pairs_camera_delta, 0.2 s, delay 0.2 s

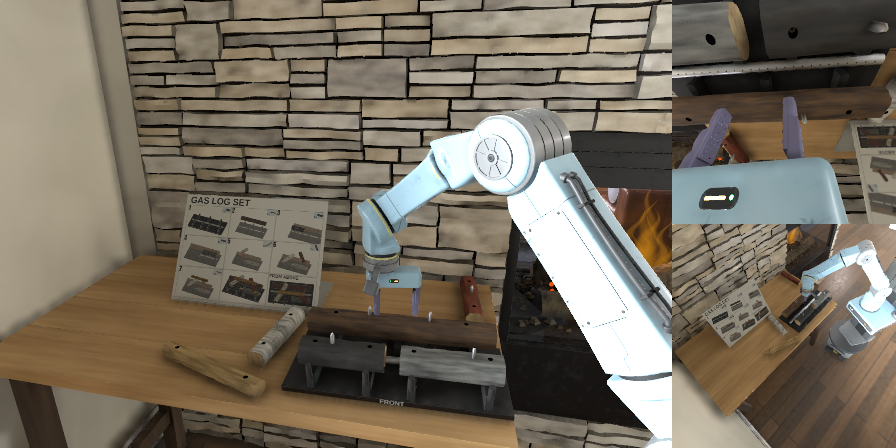R 89 170 916, 1 96 29, -100 -1 6, 64. Base. Camera 615, -2 -94 -33

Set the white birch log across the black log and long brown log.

position x=-25 y=-2 z=+8 rotation rx=-2.0 ry=-16.4 rz=-5.8 | base forward=+0 left=+0 turn_left=+0.0
